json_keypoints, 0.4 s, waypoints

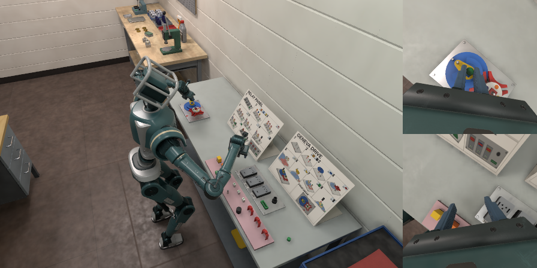R 466 -239 104, 29 31 -91, 74 -67 0, 66. L 416 438 96, 48 28 -83, 49 -87 -1, 17. Base. Camera -159 -1205 1270, 28 70 -66, 93 -37 -1
{"right": {"points": [432.2, -276.8, 212.8, 434.7, -210.5, 104.0, 498.2, -267.9, 104.2]}, "left": {"points": [358.4, 404.3, 195.7, 424.8, 422.1, 95.7, 406.8, 454.2, 96.2]}, "base": [0.0, 0.0, 0.000]}

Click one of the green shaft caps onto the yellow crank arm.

{"right": {"points": [432.0, -277.1, 212.7, 434.6, -210.8, 104.0, 498.0, -268.2, 104.2]}, "left": {"points": [358.2, 403.2, 183.3, 420.5, 428.2, 83.4, 410.6, 446.0, 83.7]}, "base": [-0.1, 0.1, 0.000]}
